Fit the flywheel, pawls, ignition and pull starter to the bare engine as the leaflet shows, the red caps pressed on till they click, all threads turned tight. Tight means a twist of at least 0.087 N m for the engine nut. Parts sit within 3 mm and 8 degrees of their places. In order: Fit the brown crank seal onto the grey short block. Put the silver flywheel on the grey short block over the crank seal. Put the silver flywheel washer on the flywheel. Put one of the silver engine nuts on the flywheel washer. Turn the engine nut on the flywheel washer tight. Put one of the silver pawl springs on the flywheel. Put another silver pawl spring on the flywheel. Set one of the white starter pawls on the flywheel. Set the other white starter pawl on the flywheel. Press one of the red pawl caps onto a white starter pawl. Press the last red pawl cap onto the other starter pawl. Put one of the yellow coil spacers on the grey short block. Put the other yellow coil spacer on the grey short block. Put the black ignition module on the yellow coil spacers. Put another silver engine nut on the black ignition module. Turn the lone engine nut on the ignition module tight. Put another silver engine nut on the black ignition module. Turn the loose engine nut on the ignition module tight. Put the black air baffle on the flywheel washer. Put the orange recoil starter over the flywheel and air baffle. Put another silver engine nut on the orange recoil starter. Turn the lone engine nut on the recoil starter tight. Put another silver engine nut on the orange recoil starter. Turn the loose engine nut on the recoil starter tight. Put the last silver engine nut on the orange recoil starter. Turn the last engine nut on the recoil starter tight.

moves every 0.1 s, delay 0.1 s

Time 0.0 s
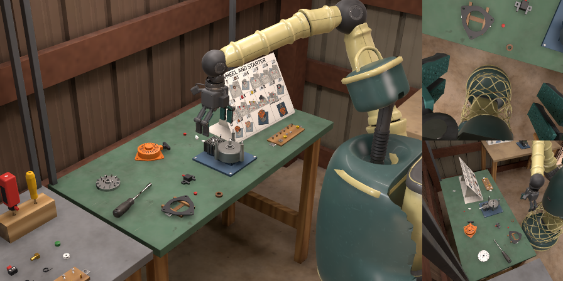C530 R504737681500600500564500577112e615654721

hold
R501506503
R502516507500500500460
R503530513500500500460
R504543516500500500460e494510515
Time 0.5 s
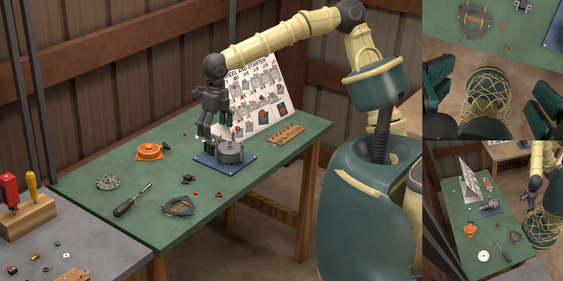C530 R505742683500600500564500577092e615655722

R505552517500500500464e491513517
R505556518e489514516
R504557517e487514514
R504558515e484515512
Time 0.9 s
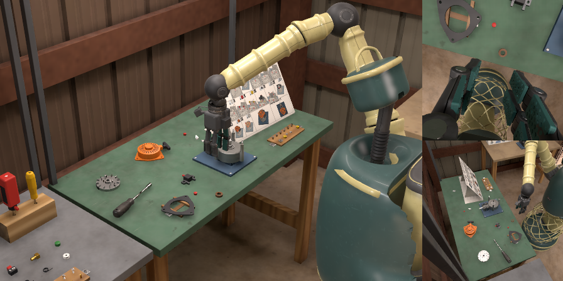C530 R507766691500600500564500577044e611660728

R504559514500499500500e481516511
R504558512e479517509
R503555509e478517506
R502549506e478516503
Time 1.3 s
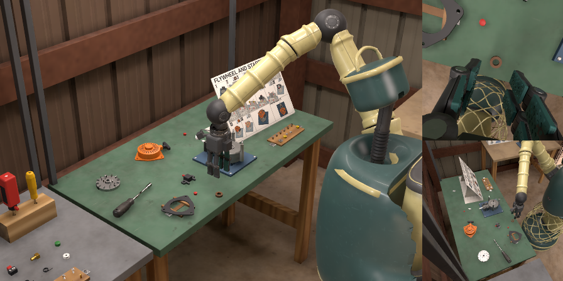C530 R508792697500600500563500578044e603667734

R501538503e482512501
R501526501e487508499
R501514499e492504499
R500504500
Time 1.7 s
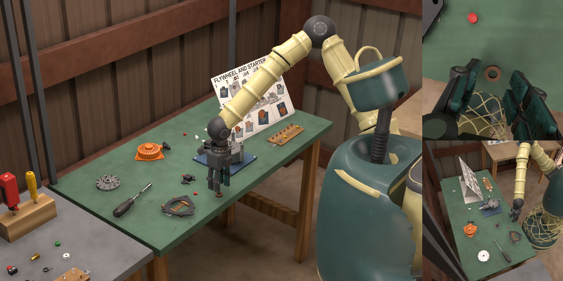C530 R508807698500600500563500578044e595673734

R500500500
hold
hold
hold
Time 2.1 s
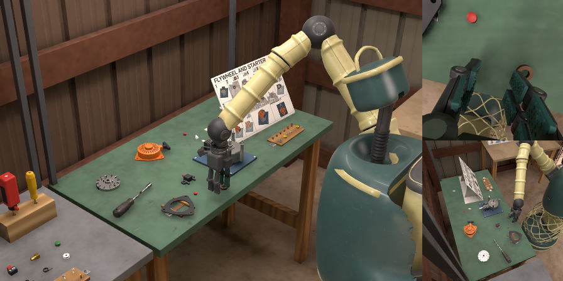C530 R508808698500600500563500577044e594673734

hold
hold
R503493507
R506487517
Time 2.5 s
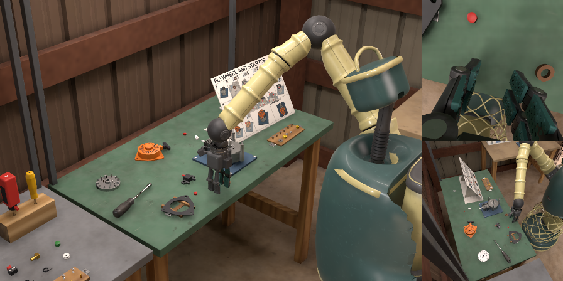C530 R508807699500600500563500578044e594673734

R511487530e524499517
R515491539e528502523
R514498536e523504521
R511505528e514505515
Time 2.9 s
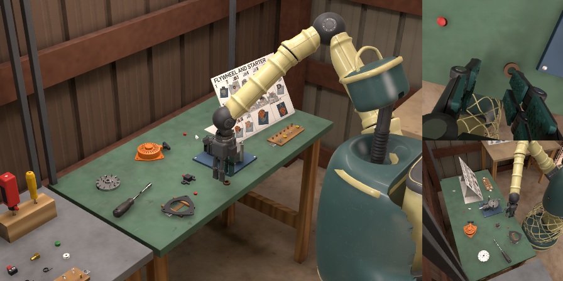C530 R513802713499600500563501577044e604673741

R506512515e502506507
R501514505e494506502
R500510500
hold
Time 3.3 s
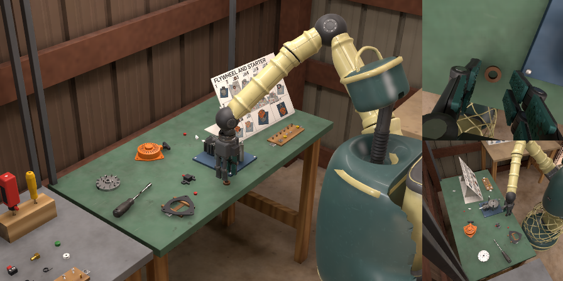C530 R516807719500600500563500577044e607675746

hold
hold
R499504500
R499507500
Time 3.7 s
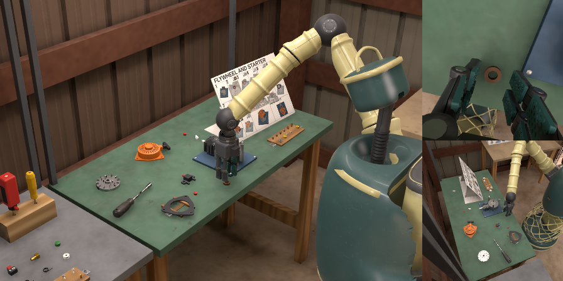C530 R516808718500600500563500577044e606675746

R500509500500500499500
R500509501
R500510500
R500511500
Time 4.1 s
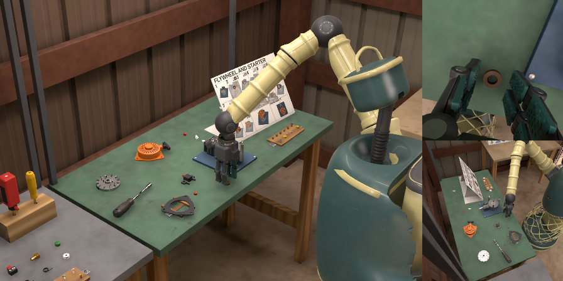C530 R515812719501600500563500577044e604677746

R500508500
R500503500
hold
R500500499500500500460
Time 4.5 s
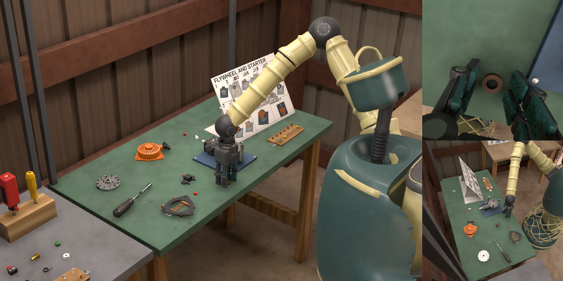C530 R516815719501600500563500577044e602678746

R500500499500500500460
R500500500500500500461
R500500500
hold
hold
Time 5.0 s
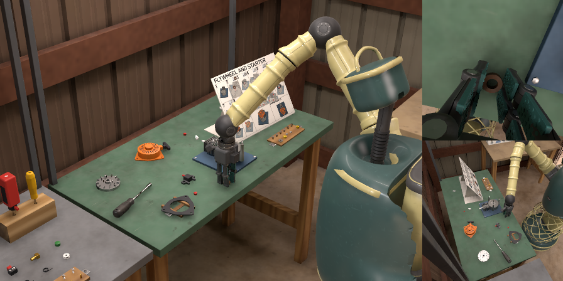C530 R516815719501600500563500577025e602678746

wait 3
R500499500
R500497500
R500494500e504499502
R500492499e505498502
R500490500e506497500
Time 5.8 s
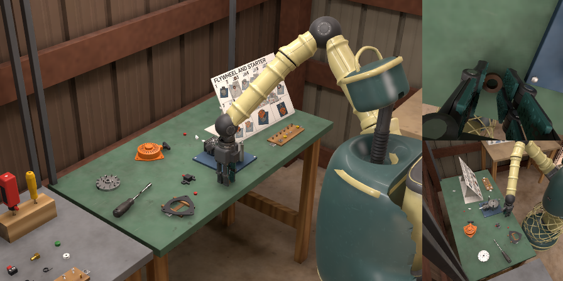C530 R516814719501600500563500577025e603678746

R500490500e506497500
R500493499
hold
hold
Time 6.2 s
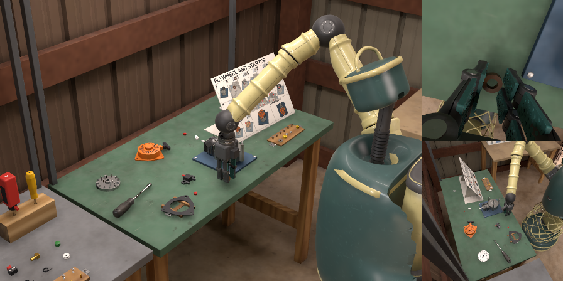C530 R516810719500600500563500577025e605676746

R500488502
R500474505
R501461515e526491505
R503454526e533493510
